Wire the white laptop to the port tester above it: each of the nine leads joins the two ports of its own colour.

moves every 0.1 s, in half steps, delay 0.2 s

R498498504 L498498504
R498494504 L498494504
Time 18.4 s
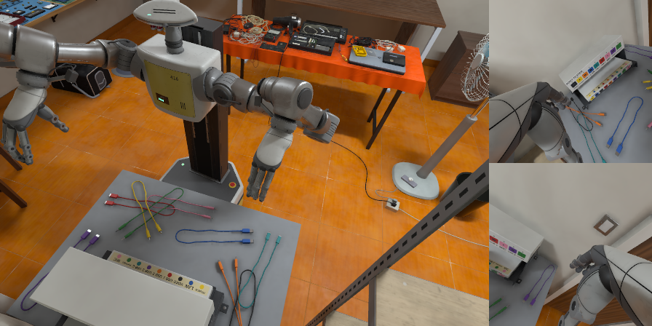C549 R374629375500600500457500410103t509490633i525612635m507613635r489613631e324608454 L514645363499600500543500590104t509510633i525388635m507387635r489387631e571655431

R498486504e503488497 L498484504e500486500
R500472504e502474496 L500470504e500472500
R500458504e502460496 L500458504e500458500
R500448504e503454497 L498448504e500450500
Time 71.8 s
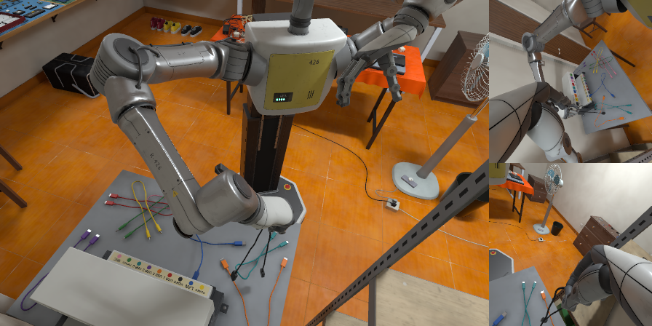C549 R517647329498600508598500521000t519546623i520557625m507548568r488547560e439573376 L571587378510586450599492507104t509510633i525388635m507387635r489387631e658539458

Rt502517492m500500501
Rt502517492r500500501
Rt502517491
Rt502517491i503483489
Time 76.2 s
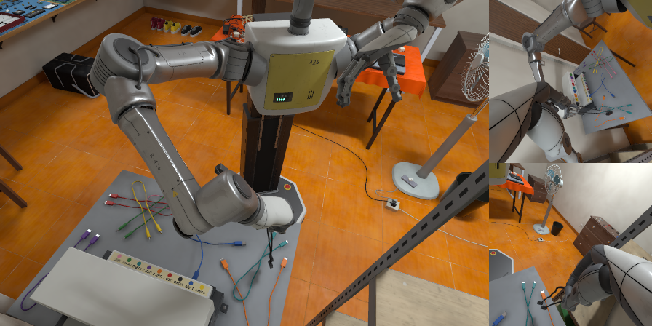C549 R517647329498600509598500521000t519546624i520557625m507549567r488547560e439573376 L571587378510586450599492507104t509510633i525388635m507387635r489387631e658539458

Rt502517491
Rt502517491
Rt502517491
Rt502517491
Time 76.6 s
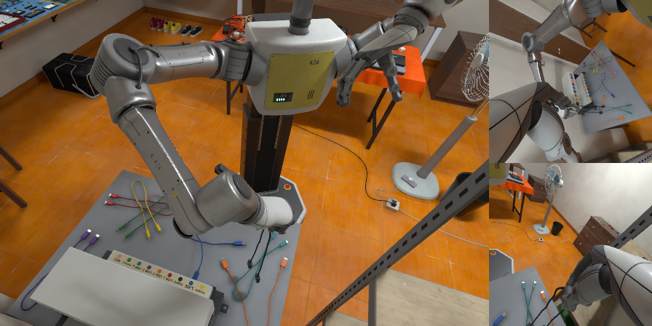C549 R517647329498600509598500521000t519546624i520557625m507549567r488547560e439573376 L571587378510586450599492507104t509510633i525388635m507387635r489387631e658539458

Rt502517491
Rt502517491
Rt502517491
Rt502517491
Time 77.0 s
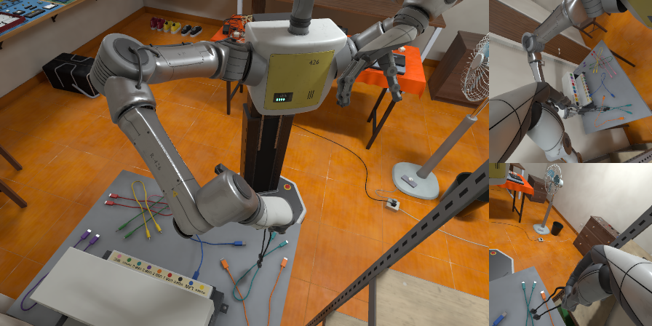C549 R517647329498600509598500521000t519546624i520557625m507549567r488547560e439573376 L571587378510586450599492507104t509510633i525388635m507387635r489387631e658539458

Rt502517491
Rt502517491
Rt502517491
Rt502517491
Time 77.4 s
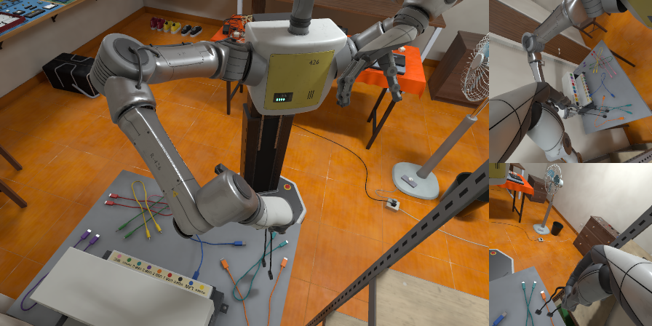C549 R517647329498600509598500521000t519546624i520557625m507549567r488547560e439573376 L571587378510586450599492507104t509510633i525388635m507387635r489387631e658539458

Rt502517491
Rt502517491
Rt502517491
Rt502517491
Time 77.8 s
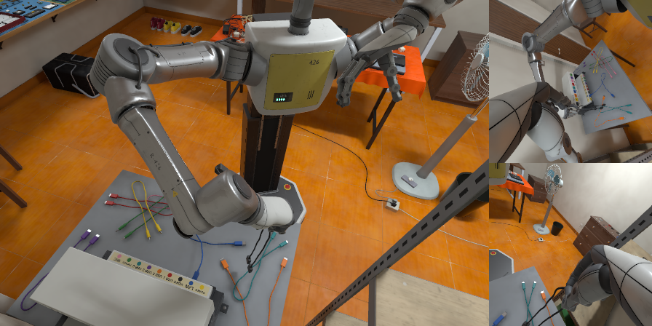C549 R517647329498600509598500521000t519546624i520557625m507549567r488547560e439573376 L571587378510586450599492507104t509510633i525388635m507387635r489387631e658539458

Rt502517491
Rt502517491
Rt502517491
Rt502517491
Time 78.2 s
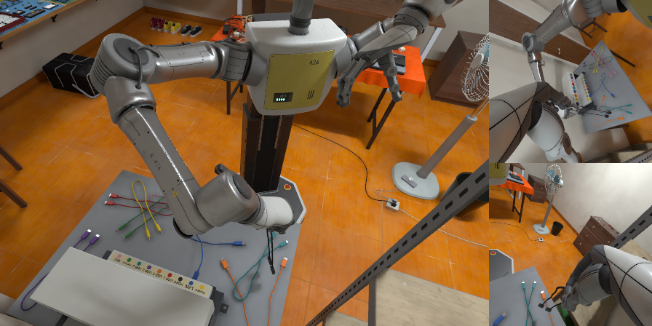C549 R517647329498600509598500521000t519546624i520557625m507549567r488547560e439573376 L571587378510586450599492507104t509510633i525388635m507387635r489387631e658539458

Rt502517491
Rt502517491
Rt502517491
Rt502517491
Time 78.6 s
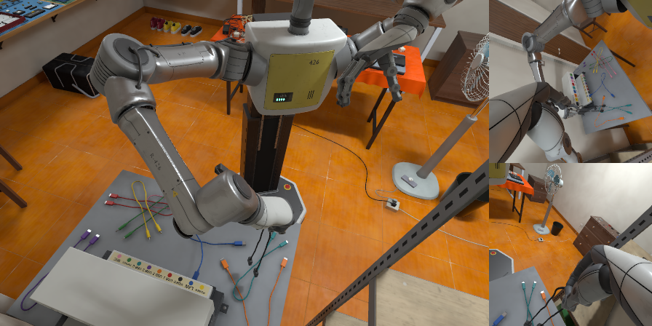C549 R517647329498600509598500521000t519546624i520557625m507549567r488547560e439573376 L571587378510586450599492507104t509510633i525388635m507387635r489387631e658539458

Rt502517491
Rt502517491
Rt502517491
Rt502517491
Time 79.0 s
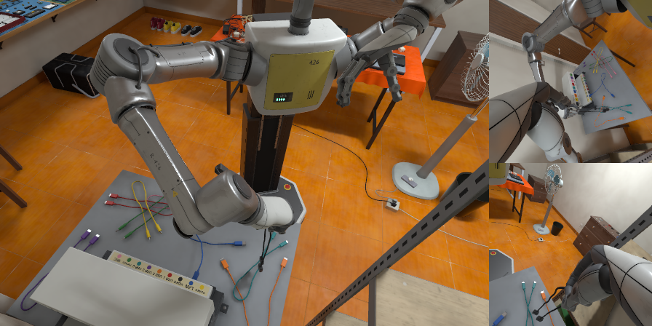C549 R517647329498600509598500521000t519546624i520557625m507549567r488547560e439573376 L571587378510586450599492507104t509510633i525388635m507387635r489387631e658539458

Rt502517491
Rt502517491
Rt502517491
Rt502517491
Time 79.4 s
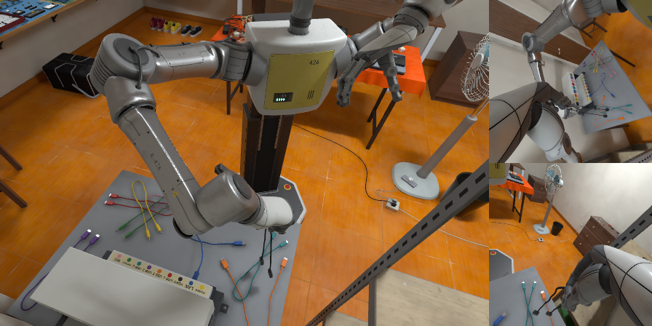C549 R517647329498600509598500521000t519546624i520557625m507549567r488547560e439573376 L571587378510586450599492507104t509510633i525388635m507387635r489387631e658539458

Rt502517491
Rt502517491
Rt502517491
Rt502517491
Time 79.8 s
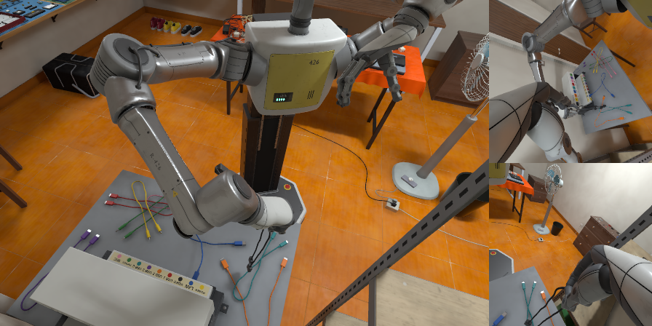C549 R517647329498600509598500521000t519546624i520557625m507549567r488547560e439573376 L571587378510586450599492507104t509510633i525388635m507387635r489387631e658539458

Rt502517491
Rt502517491
Rt502517491
Rt502517491
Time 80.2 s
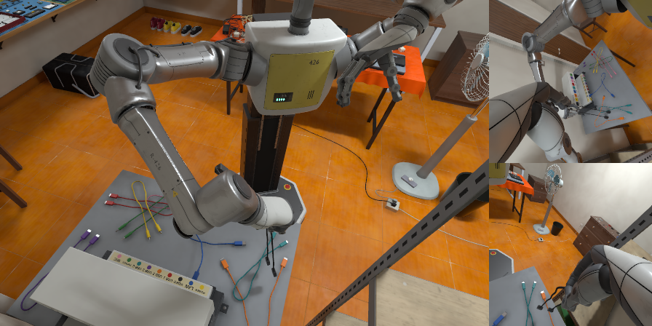C549 R517647329498600509598500521000t519546624i520557625m507549567r488547560e439573376 L571587378510586450599492507104t509510633i525388635m507387635r489387631e658539458

Rt502517491
Rt502517491
Rt502517491
Rt502517491
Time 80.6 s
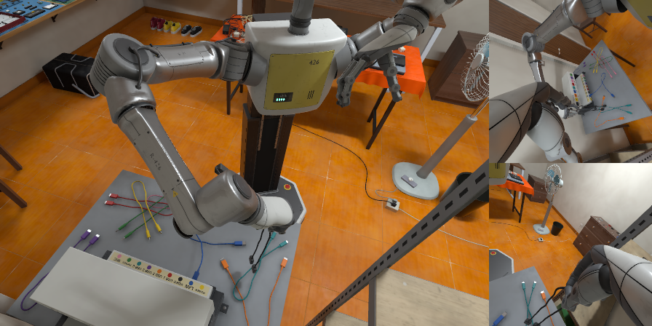C549 R517647329498600509598500521000t519546624i520557625m507549567r488547560e439573376 L571587378510586450599492507104t509510633i525388635m507387635r489387631e658539458

Rt502517491
Rt502517491
Rt502517491
Rt502517491
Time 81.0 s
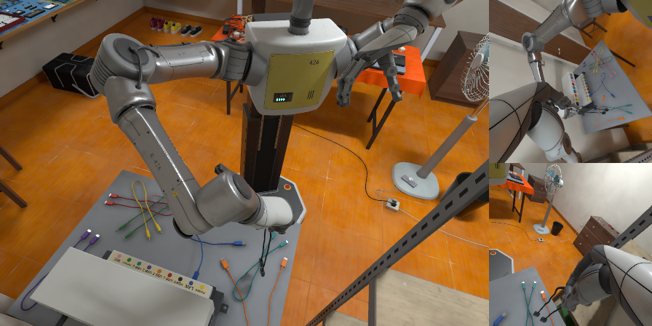C549 R517647329498600509598500521000t519546624i520557625m507549567r488547560e439573376 L571587378510586450599492507104t509510633i525388635m507387635r489387631e658539458

Rt502517491
R497498516502492501500t502517491e505496498
R493500534506480501500t502517491e506498496
R490504555508468502500t502517491
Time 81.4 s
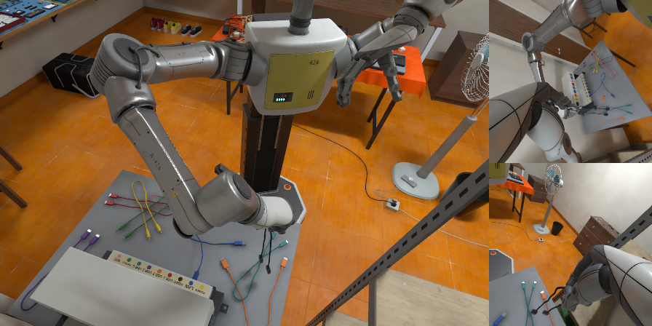C549 R517647329498600509598500521000t519546624i520557625m507549567r488547560e439573376 L571587378510586450599492507104t509510633i525388635m507387635r489387631e658539458

R488508569511460505500t502518491
R485506577512456508500t502518491
R485506577512454508500t503521489i504480487
R487506577512454508500t503524487i505477484
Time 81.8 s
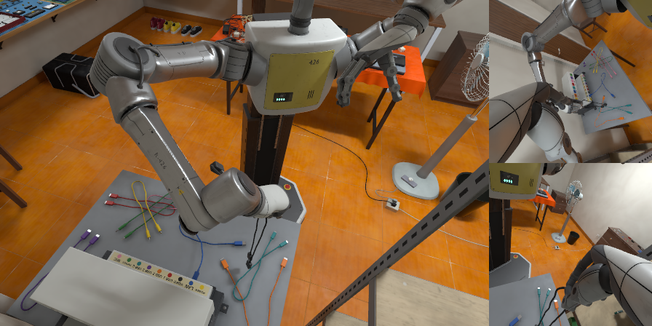C549 R514648341493599514590500543000t519546624i520557625m507549567r488547560e439573376 L571587378510586450599492507104t509510633i525388635m507387635r489387631e658539458

R486508579512454508500t504527484i506474481
R486506579511454509500t504530482i506472478e522492490
R486506579508454510500t504532479i507470475e527488490
R488508578508454510500t505533479e528490487
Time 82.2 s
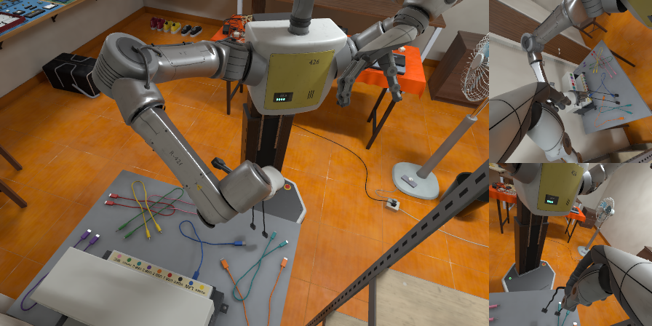C549 R511650356483597517572500570000t519545624i520557625m507549567r488547560e440572375 L571587378510586450599492507104t509510633i525388635m507387635r489387631e658539458

R487510576508454510500t505532479e529494485
R487516571507452510500t505532479
R488524565504452506500t505532479
R492532547503452503500t505532479
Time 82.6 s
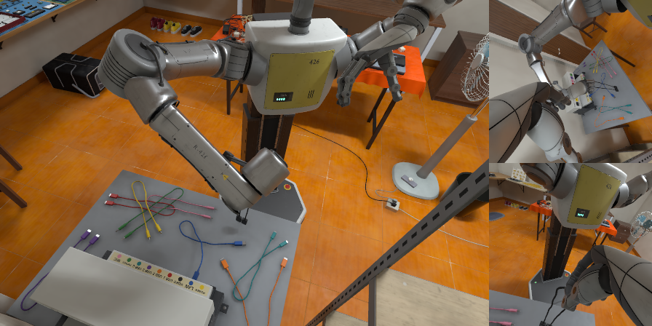C549 R508652371471595514545500589000t519546623i520557625m507549567r488547560e445570374 L571587378510586450599492507104t509510633i525388635m507387635r489387631e658539458

R495540524501454503500t505532479
R501538487499460502500t505532479
R509532451500468500500t505532479
R513526429500476500500t505532479
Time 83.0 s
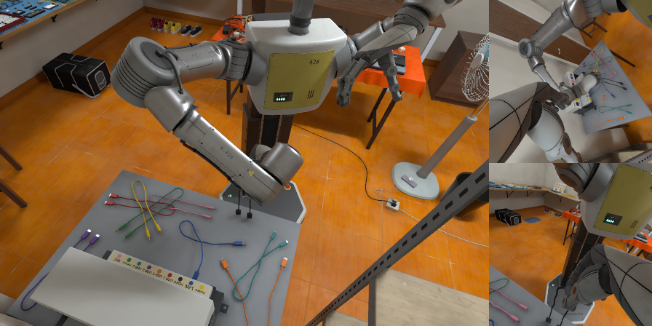C549 R506660378466594505513500599000t519546623i520557625m507549567r488547560e452571370 L571587378510586450599492507104t509510633i525388635m507387635r489387631e658539458

R513526424500482500500t504530482i506472478e552524473
R513528424500486500500t505532480i507470476e551524475
R514534427498486499500t505532479i507470475
R513538429497488501500t505532479
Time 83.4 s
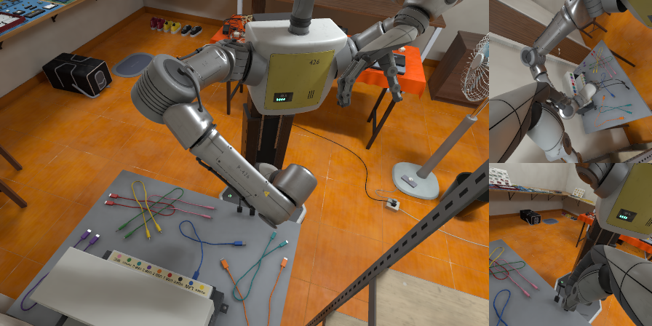C549 R508666364466594500497499600000t519546623i520557625m507549567r488547560e461576364 L571587378510586450599492507104t509510633i525388635m507387635r489387631e658539458

R513538429497488501500t505532479
R512540431497488501500t505532479
R511544433496488498500t505532479
R509550436498488499500t505532479
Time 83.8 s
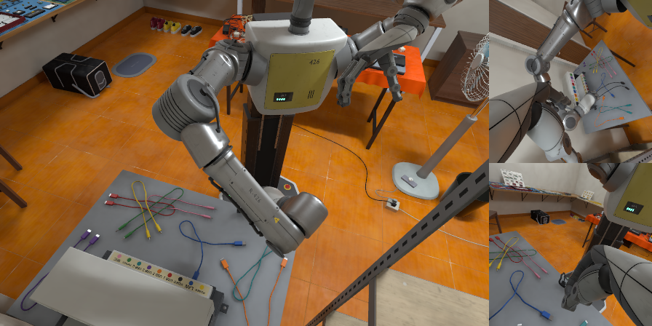C549 R511673348466594497488499599000t519546623i520557625m507549567r488547560e471583359 L571587378510586450599492507104t509510633i525388635m507387635r489387631e658539458

R510556441498488499500t505532479
R509560447497488501500t505532479
R508564449496488500500t505532479
R506568452496486500500t505532479
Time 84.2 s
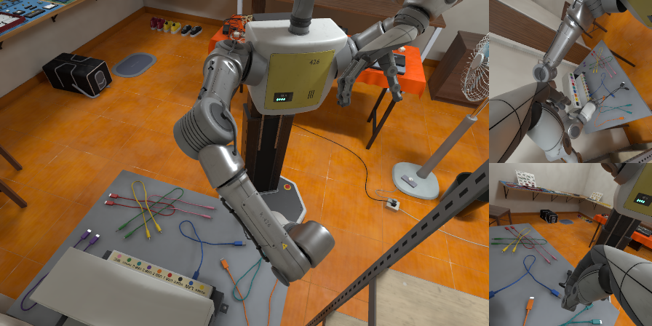C549 R513684335466594495480498598000t519546623i520557625m507549567r488547560e480593355 L571587378510586450599492507104t509510633i525388635m507387635r489387631e658539458

R507568457498486499500t505532479
R506572463498486499500t505532479
R505574469496484498500t505532479
R502578477496482498500t505532479
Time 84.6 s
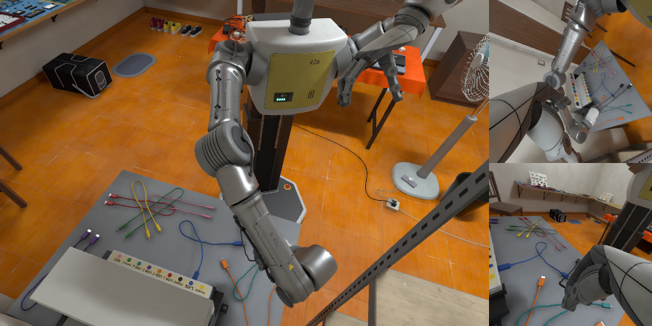C549 R515699325467594492471498596000t519546623i520557625m507549567r488547560e490606354 L571587378510586450599492507104t509510633i525388635m507387635r489387631e658539458

R501580483498480499500t505532479
R500580480497482501500t505532479
R504576473497488501500t505532479
R505564469496494498500t505532479
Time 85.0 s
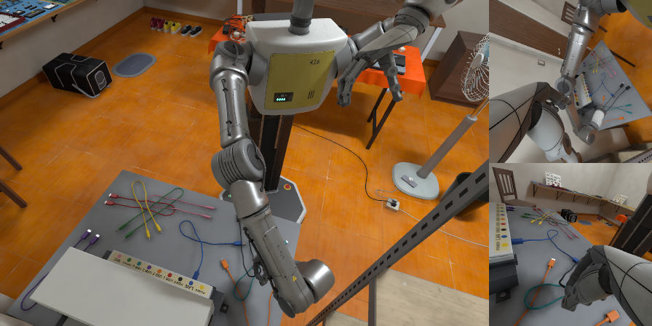C549 R516715320469594487459498591000t519546623i520557625m507549567r488547560e498620355 L571587378510586450599492507104t509510633i525388635m507387635r489387631e658539458

R504548471496496498500t505532479
R501526478t505532479
Rt505532479
Rt504529482i506472478
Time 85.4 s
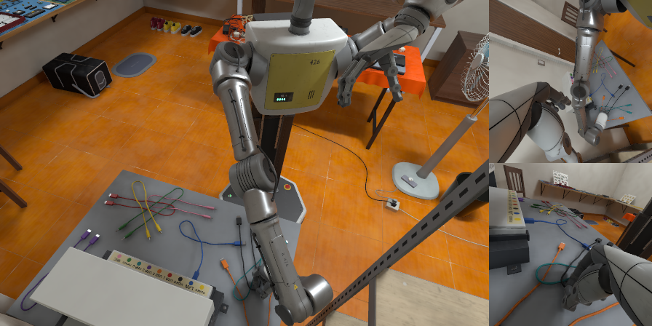C549 R517728314469594486455499589000t519546623i520557625m507549567r488547560e508638360 L571587378510586450599492507104t509510633i525388635m507387635r489387631e658539458

Rt503525486i505476483
Rt502520490i504481488m500500499r500500499
Rt502517492i503483490
Rt502516492i503484490m499500500r501500500
Rt500506495i501493494m500499504r501498504
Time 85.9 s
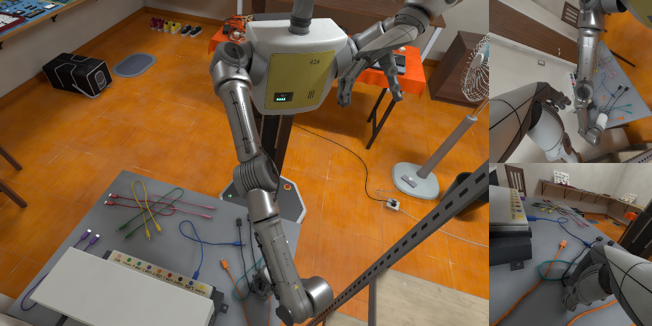C549 R517728313469594485455500589000t519545623i519557625m507549567r488547559e510641362 L571587378510586450599492507104t509510633i525388635m507387635r489387631e658539458

Rt498492498i499507498m500498508r501497508
Rt497484499i498515499m500499508r500497510
Rt497483500i498516500r500498507
Rt499490500i499509500r500499504
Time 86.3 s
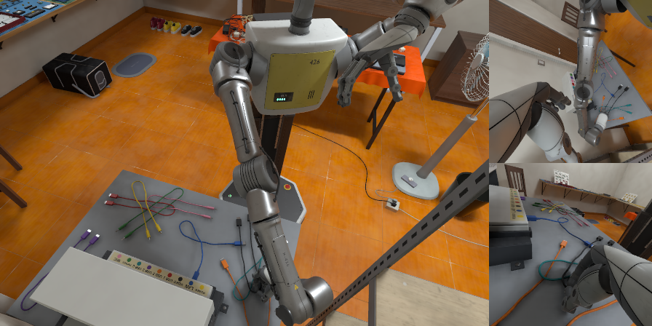C549 R517728313469594485455500589000t518542622i519560623m507547572r490544565e510641362 L571587378510586450599492507104t509510633i525388635m507387635r489387631e658539458

Ri500502500m500499505r500500502
hold
hold
hold
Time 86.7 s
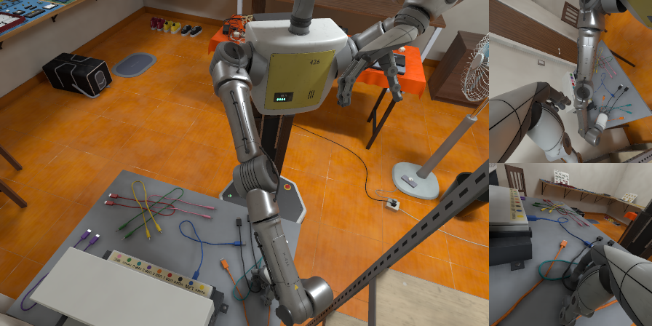C549 R517728313469594485455500589015t516528622i518573623m507547578r489543571e510641362 L571587378510586450599492507104t509510633i525388635m507387635r489387631e658539458

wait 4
R498492505
R498476508
R499464522500504500500
R500468562499510502500
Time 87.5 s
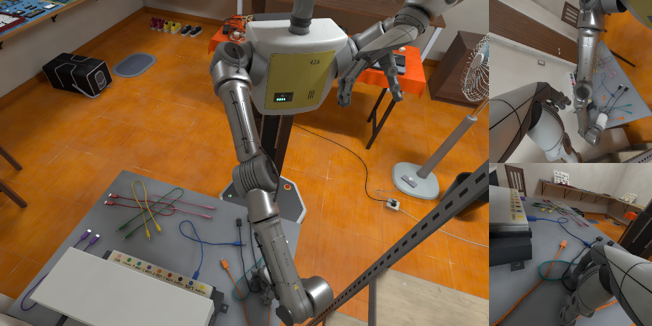C549 R517728313469594484455500589015t516528622i518573623m507547580r489543571e510641362 L571587378510586450599492507104t509510633i525388635m507387635r489387631e658539458

R504480601499518502500e444428474
R504488625499524502500e445438481
R503490627499534502500e450458488
R498490609501550503500
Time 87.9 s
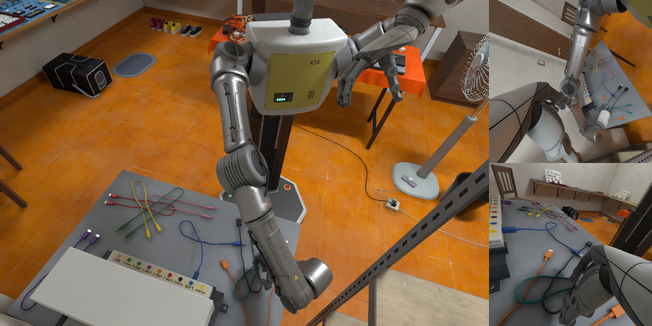C549 R518722327467593485462501593015t516528622i518573623m507547580r489543571e500626356 L571587378510586450599492507104t509510633i525388635m507387635r489387631e658539458

R494492581501564503500
R486496544502572501500
R483496518502576501500
R480496506502576501500
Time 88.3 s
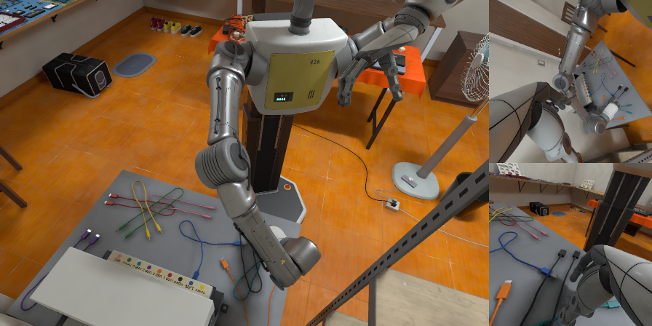C549 R517721347462592497497502600015t516528622i518573623m507547580r489543571e489619354 L571587378510586450599493507104t509510633i525388635m507387635r489387631e658539458

R479496502502576501500
R479496502502576501500
R479496503502576501500
R478496505500574500500
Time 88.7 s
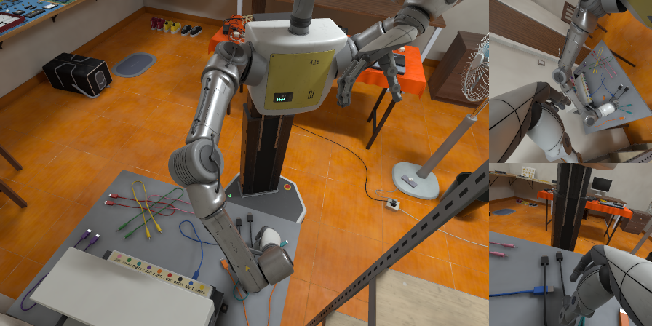C549 R514720349464592518549502587015t516528622i518573623m507547580r489543571e473621356 L571587378510586450599492507104t509510633i525388635m507387635r489387631e658539458

R478496505500574500500
R474496508502576501500e410494533
R472494513502574501500
R464494530502572501500
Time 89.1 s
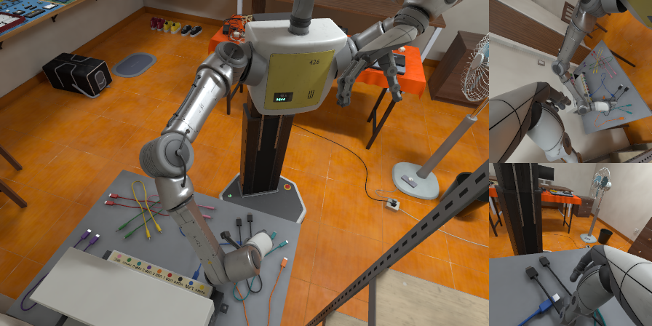C549 R510719350477591534586502551015t516528622i518573623m507547580r489543571e455621361 L571587378510586450599492507104t509510633i525388635m507387635r489387631e658539458

R459490541504564502500
R463490542504548500500
R473492534503530499500
R487496518503514499500
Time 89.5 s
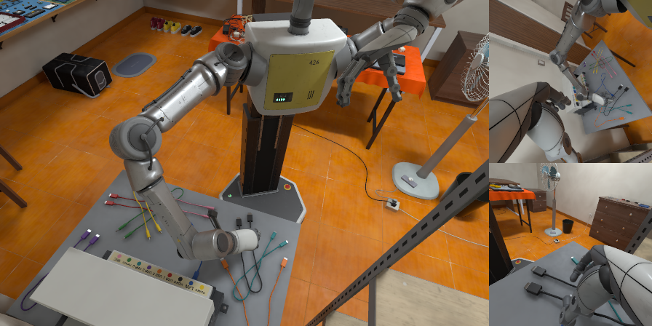C549 R504717356494590543600503507015t516528622i518573623m507547580r489543571e435617371 L571587378510586450599492507104t509510633i525388635m507387635r489387631e658539458

R497498507
hold
hold
R501498503
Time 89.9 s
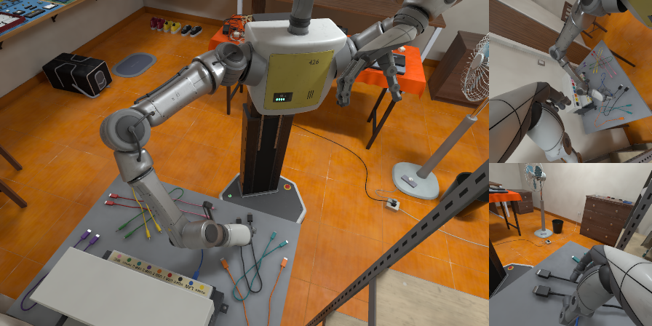C549 R501717359499590544600503497015t516528622i518573623m507547580r489543571e427616376 L571587378510586450599492507104t509510633i525388635m507387635r489387631e658539458

hold
hold
R504498502
hold
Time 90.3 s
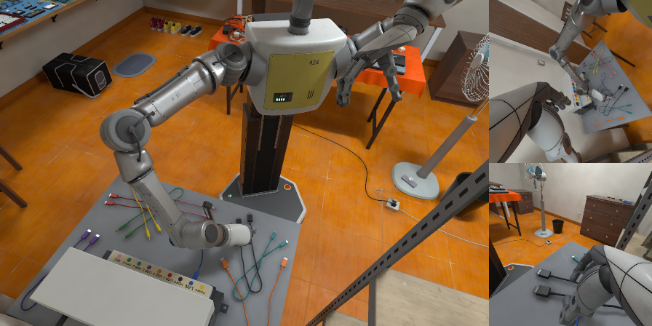C549 R501717359499590544600503497015t516528622i518573623m507547580r489543571e427616376 L571587378510586450599492507104t509510633i525388635m507387635r489387631e658539458

hold
hold
R501484503
R501474503499498502500
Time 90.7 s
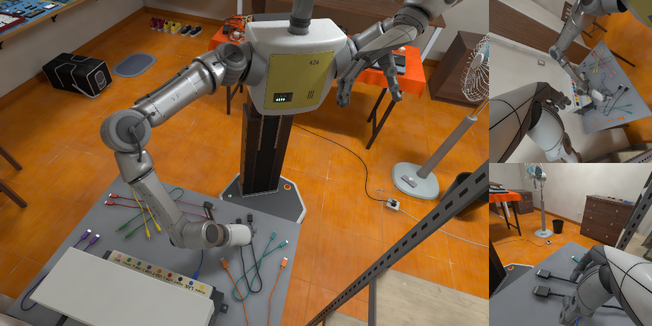C549 R501717359499590544600503497015t516528622i518573623m507547580r489543571e428616376 L571587378510586450599492507104t509510633i525388635m507387635r489387631e658539458

R504490502499494502500
R506514501500492500500
R504520500500494500500
R502508501
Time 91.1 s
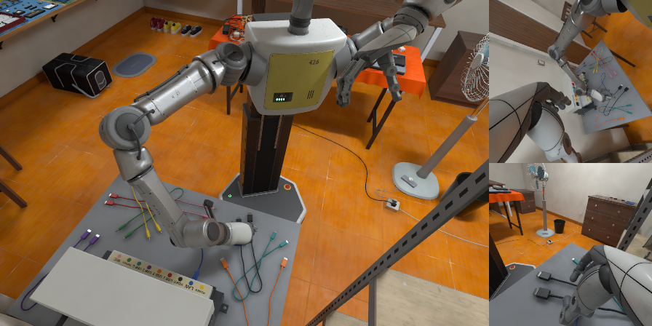C549 R502715359497590544600503500015t516528622i518573623m507547580r489543571e428614376 L571587378510586450599492507104t509510633i525388635m507387635r489387631e658539458

hold
hold
R500508524496498500500
R499520546494496499500
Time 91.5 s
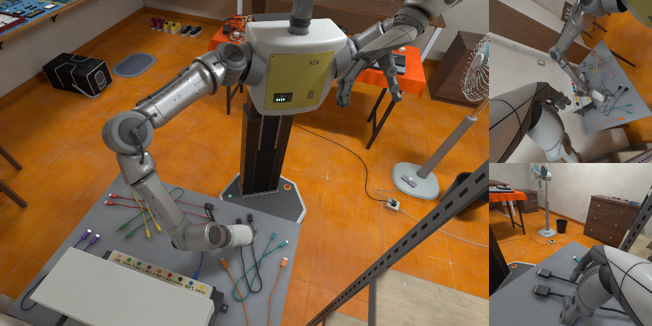C549 R502717359496590544600503502015t516528622i518573623m507547580r489543571e429616375 L571587378510586450599492507104t509510633i525388635m507387635r489387631e658539458

R498534561492496498500
R498540558492498498500
R498540539494498499500
R499532517
